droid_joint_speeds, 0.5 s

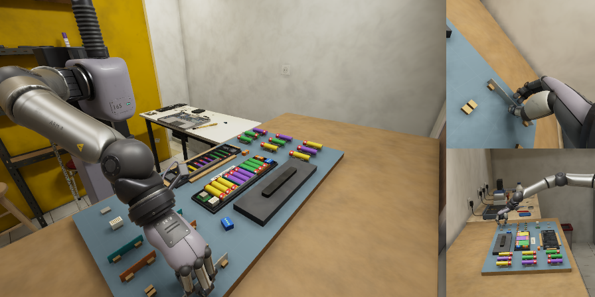R joints 100 36 50 51 -85 -32 35, 704 -303 42, 9 -2 -100, 98 -19 9, 14, tips 13 26 105, 20 53 106, 5 52 105, -8 34 55. Torso joints 748. Base. Camera 848 -435 350, -49 75 -44, 85 53 -4

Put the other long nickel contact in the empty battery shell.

[-0.01, -0.01, -0.01, -0.01, 0.00, 0.01, 0.00, 0.92, -0.002, 0.010, 0.000, 0.000, -0.012, 0.000, 0.000, -0.008, 0.002, 0.000, 0.000, 0.000, 0.000, 0.000, 0.000, 0.000]
